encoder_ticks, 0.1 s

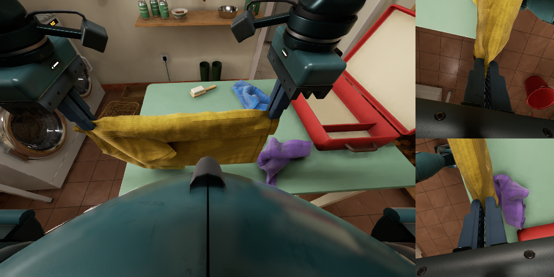R joints 109 42 -80 125 114 -100 -7, 318 -126 286, 1 1 -100, 100 6 1, 4. L joints 106 62 -75 133 116 -106 -11, 293 222 282, 0 1 -100, -100 -6 0, 4. Torso joints 378. Base. Head 0 54. Camera 102 0 496, 58 0 -81, 0 -100 0
3283,2521,1139,3467,3347,916,1972,4,3252,2753,1194,3562,3366,845,1921,4,378,0,0,2048,2049,2667

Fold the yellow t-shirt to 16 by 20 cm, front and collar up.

3311,2518,1165,3474,3395,899,1995,4,3285,2750,1218,3568,3424,824,1949,3,378,0,0,2048,2050,2666
